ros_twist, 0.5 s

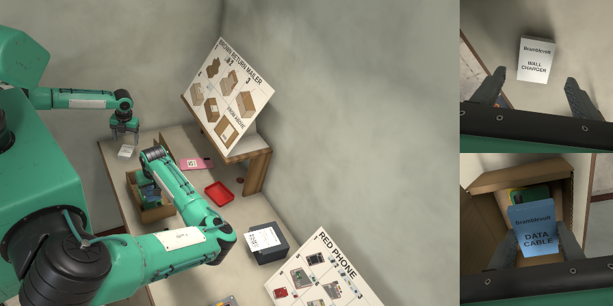R 464 185 117, 5 20 -98, -98 21 -1, 52. L 529 514 86, -1 -1 -100, 70 -71 0, 80. Camera 46 -576 1106, 54 52 -67, 77 -63 13

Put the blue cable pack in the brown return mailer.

right_twist: {linear: {x: 0.016, y: -0.003, z: -0.081}, angular: {x: 0.00, y: 0.00, z: -0.02}}
right_gripper: {position: 0.042}
left_twist: {linear: {x: -0.003, y: 0.008, z: -0.077}, angular: {x: 0.01, y: -0.01, z: 0.03}}
left_gripper: {position: 0.075}
